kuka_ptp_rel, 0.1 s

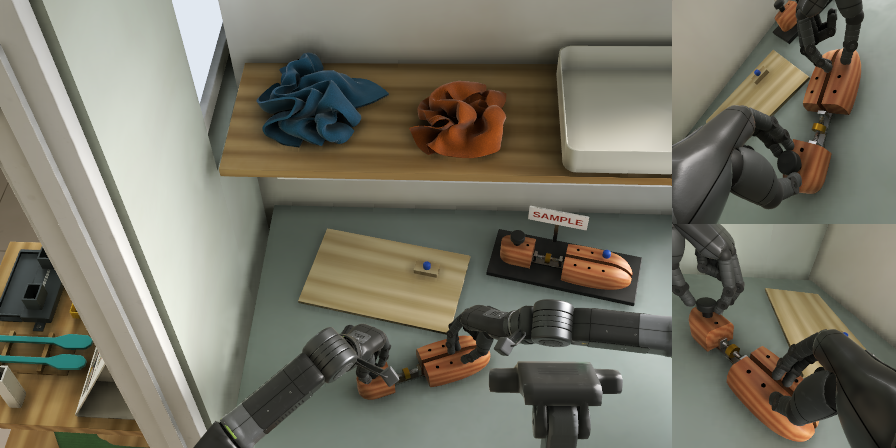R joints 108 21 -90 106 -106 42 -126, 466 133 55, -17 37 -91, 69 71 16, 12, tips 15 33 124, 24 61 125, 6 61 125, -10 40 66, -21 39 60. L joints 141 89 -108 135 87 -69 27, 408 296 75, 0 0 -100, -93 37 0, 27, tips 16 -26 124, 24 -68 125, 5 -69 125, -10 -40 60, -22 -40 55. Torso joints 130. Base. Camera -465 142 1580, 62 13 -77, 11 -99 -8

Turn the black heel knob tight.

R: GRIP(17.6)
L: PTP_REL {A1 0.25, A2 -3.40, A3 -0.36, A4 1.87, A5 -4.12, A6 -5.80, A7 14.40}
L: GRIP(29.5)
L: SET_index({index_x 0.0, index_y -1.4, index_z 0.0})
L: SET_ring({ring_x 0.0, ring_y 0.0, ring_z 1.1})
L: SET_little({little_x -0.1, little_y 0.0, little_z 1.0})
